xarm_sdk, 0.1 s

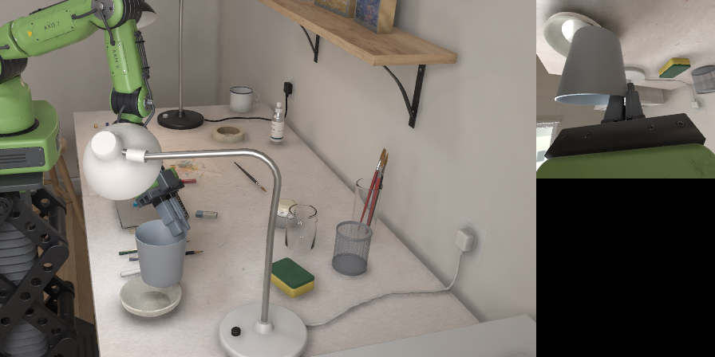R 359 -365 139, 36 -61 -71, 81 58 -9, 9. Camera 162 -1396 764, 31 84 -43, 95 -32 6
arm.set_servo_cartesian([358.6, -365.2, 138.9, -172.9, 44.5, 130.4])
arm.set_gripper_position(79)

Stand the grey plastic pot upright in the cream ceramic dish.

arm.set_servo_cartesian([335.8, -393.3, 138.1, -172.7, 44.5, 126.4])
arm.set_gripper_position(56)
